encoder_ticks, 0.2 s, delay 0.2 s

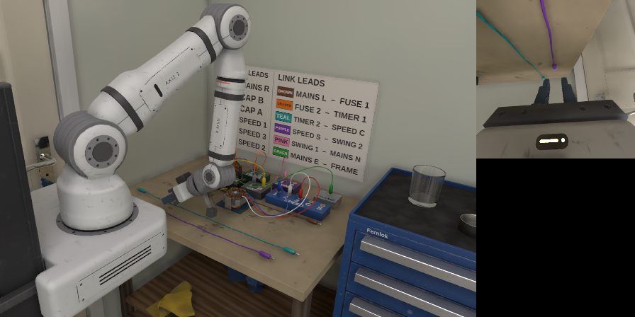R joints 15 51 136 80 53 -8, 374 98 61, 0 81 -58, -100 1 1, 23. Torso joints 602. Base. Camera -376 -642 602, 78 52 -36, 56 -82 3
2217,2633,3596,2962,2650,1956,23,602,0,0,2048

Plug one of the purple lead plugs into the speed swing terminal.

2136,2695,3582,3080,2661,1896,23,602,0,0,2048
